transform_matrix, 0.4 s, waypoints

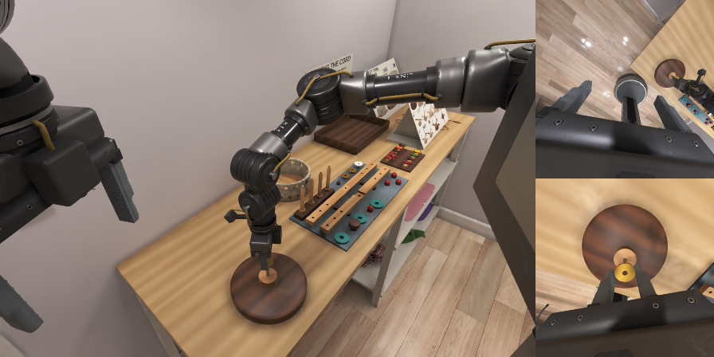R 544 -122 929, -1 0 -100, 16 -99 0, 34. L 588 236 1351, 0 0 -100, 0 -100 0, 110. Camera 367 357 1552, 25 -78 -58, -96 -28 -5
right matrix: 0.988 0.156 -0.010 0.544 0.156 -0.988 0.000 -0.122 -0.010 -0.001 -1.000 0.929; gripper: 0.034
left matrix: 1.000 0.000 -0.001 0.588 0.000 -1.000 0.000 0.236 -0.001 0.000 -1.000 1.351; gripper: 0.110

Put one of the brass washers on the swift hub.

right matrix: 0.988 0.155 -0.007 0.544 0.155 -0.988 0.000 -0.122 -0.007 -0.002 -1.000 0.918; gripper: 0.000
left matrix: 1.000 -0.002 -0.001 0.588 -0.002 -1.000 0.000 0.235 -0.001 0.000 -1.000 1.352
